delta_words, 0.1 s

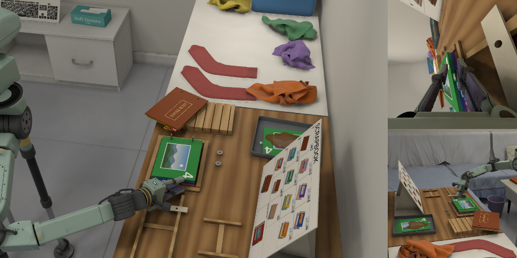R -38 1151 983, 65 36 67, -25 93 -26, 20. Base. Camera 1191, 1 68 74, 100 -1 0

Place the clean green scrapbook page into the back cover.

R left 4 up 3 near 4 tipaway 0 B500500500
